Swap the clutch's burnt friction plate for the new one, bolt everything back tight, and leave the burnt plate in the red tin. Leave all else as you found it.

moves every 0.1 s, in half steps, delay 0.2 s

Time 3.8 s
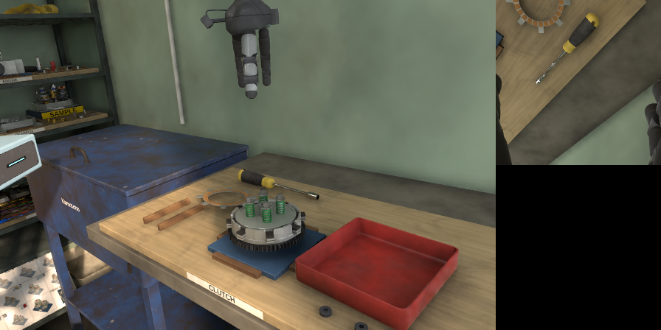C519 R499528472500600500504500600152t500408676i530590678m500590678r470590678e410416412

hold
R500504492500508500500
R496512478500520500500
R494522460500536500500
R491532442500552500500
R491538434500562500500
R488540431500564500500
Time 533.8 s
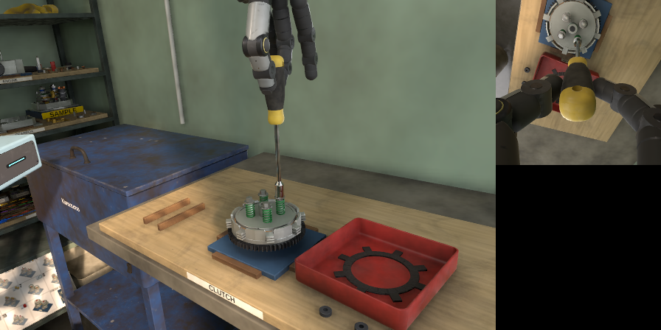C519 R508518401500600500556500583026t500473676i530595676m500523678r470594677e399410398

R499500498500592500500
R499500498500592500500
R500500500500592500500
R498498501500592500500
R499498498500592500500
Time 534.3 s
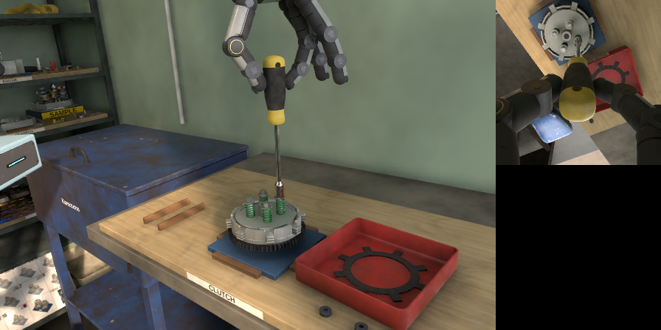C519 R508518401500600500599500514026t500473676i530595676m500523678r470594677e399410403

R499500498500592500500
R500500500500592500500
R500498500500592500500
R500498500500592500500
R498500499500592500500
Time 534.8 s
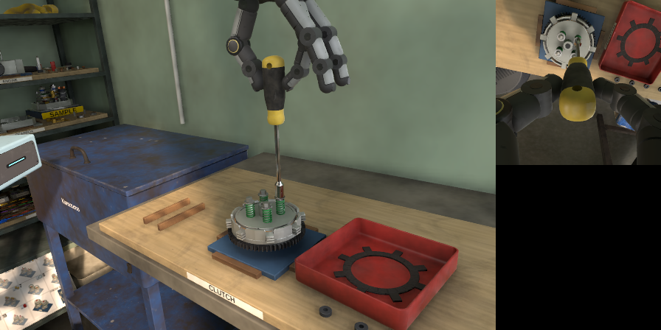C519 R508518401500600500577500436026t500473676i530595676m500523678r470594677e400410408

R498500499500592500500
R500498500500592500500
R500498500500592500500
R500498500500592500500
R498498501500592500500
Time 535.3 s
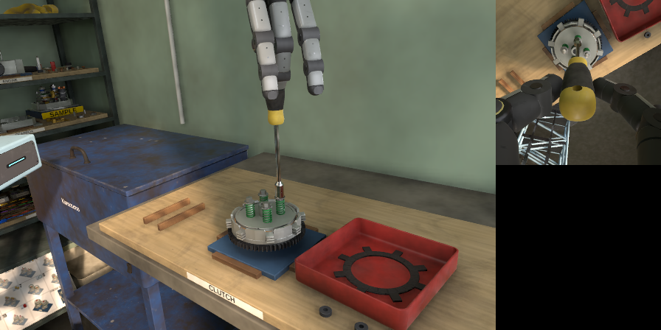C519 R508518401500600500504500400026t500473676i530595676m500523678r470594677e400410413

R498498501500592500500
R498498501500592500500
R500498500500592500500
R500498500498592501500
R500498500500592500500
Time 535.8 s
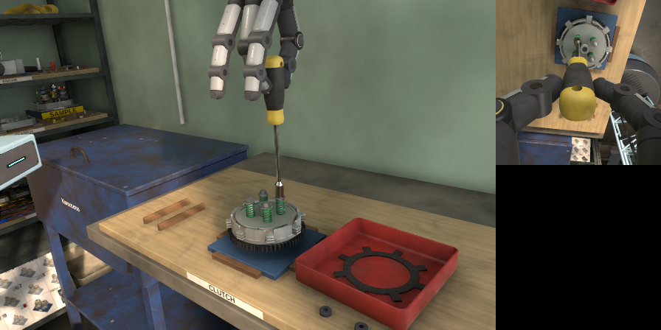C519 R508518401500600501429500430026t500473676i530595676m500523678r470594677e400411419

R500498500500592500500
R499500498500576500500t500508498m500488496
R500500500500542500500t500501500m500499500
Rt500499500m500501500
hold
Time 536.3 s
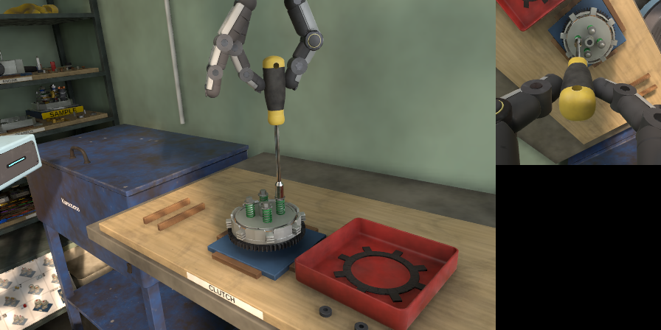C519 R508518401500600500400500491027t500473676i530595676m500524678r470594677e401412424

Rt500499500m500500499
Rt500499500m500501500
Rt500495500m500504500
Rt500494499i500514492m500507500r500515492
Ri500517491m500505500r500520489
Rt500498500i500517490r500522486
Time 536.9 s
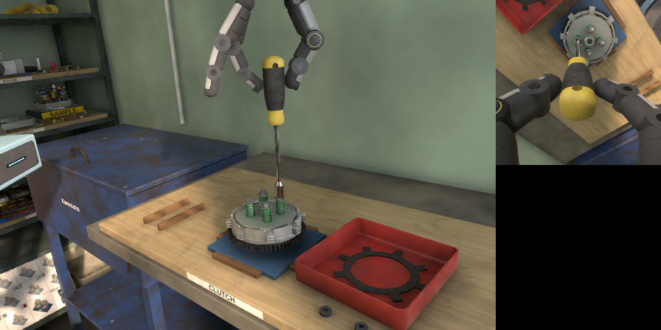C519 R508518401500600501400500491034t500469676i530595676m500527678r470594676e401412424

Ri500515490r500517488
Ri500513490r500511491
Rt500501500i500510492r500507494
Ri500506495
Rr500502498
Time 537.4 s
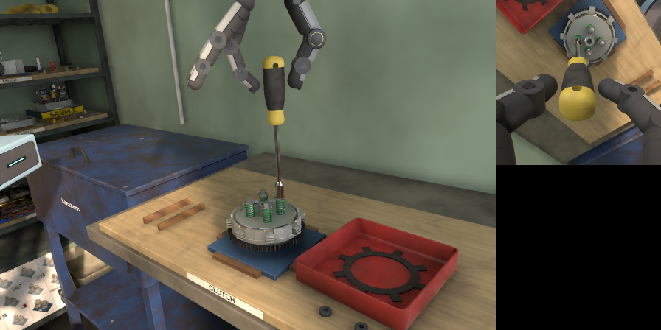C519 R508518401500600501400500491041t500466676i530620661m500531678r470621659e401412424

hold
hold
R500500500500464500500r500501500
R500500500500428500500
R499498498500410500500
R500498500500410500500
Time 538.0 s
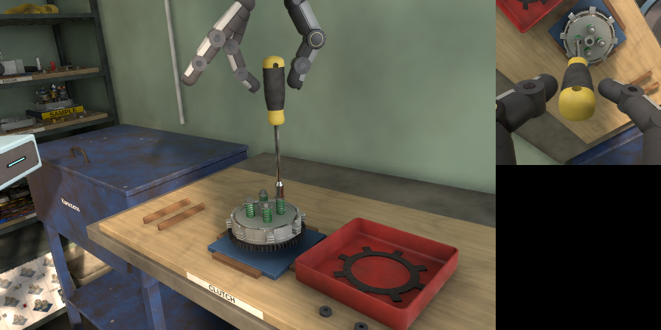C519 R508518401500600501403500474041t500467676i530625657m500531678r470625656e401411422

R501500502500410500500
R502500499500410500500
R502500499500410500500
R500500500500410500500
R500500500500410500500
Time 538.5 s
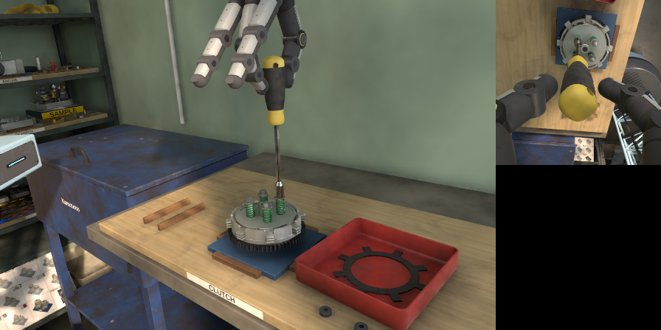C519 R508518401500600500453500412041t500467676i530625657m500531678r470625657e400411416

R500500500500410500500
R502498499500410500500
R500500500500410500500
R500500500502410499500
R500500500500410500500
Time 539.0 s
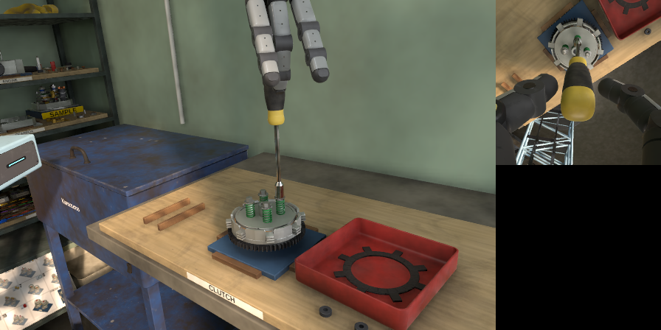C519 R508518401500600499532500405041t500467676i530625657m500531678r470625657e400410411

R500500500500410500500
R501500502500410500500
R500500500501410502500
R500500500501410502500
R500500500500410500500
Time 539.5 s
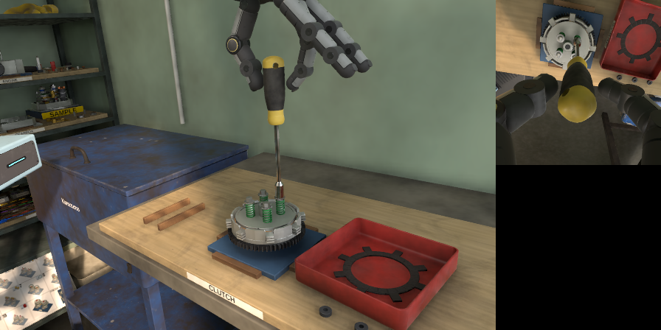C519 R509518401500600500591500459041t500467676i530625657m500531678r470625657e400410406

R499500502500410500500
R498500501500410500500
R500500500500410500500
R500500500500410500500
R500500500500410500500
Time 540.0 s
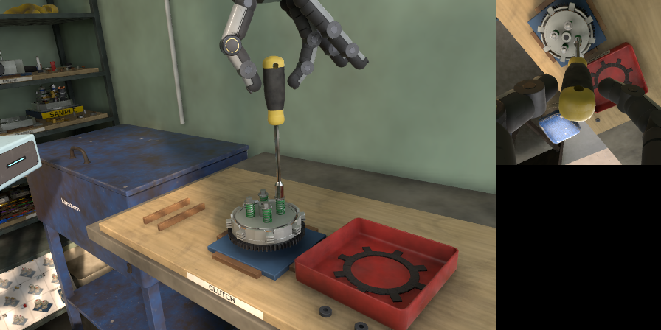C519 R508518401500600500592500539041t500467676i530625657m500531678r470625657e399410401

R500500500501410502500
R500500500501410502500
R498500501500410500500
R498500501500410500500
R500500500500410500500
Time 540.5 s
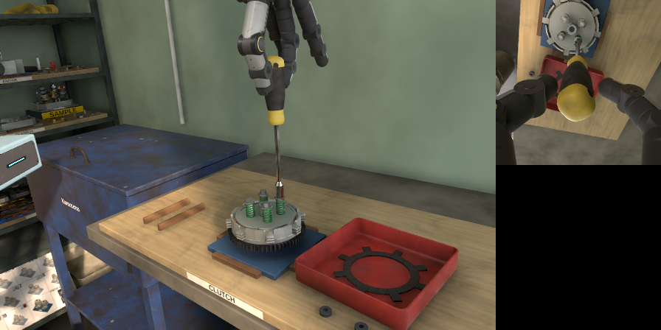C519 R508518402500600500535500594041t500467676i530625657m500531678r470625657e399410396

R500500500500410500500
R499500498500410500500
R498498499500410500500
R499500498500410500500
R500500500500410500500t500503500m500497500
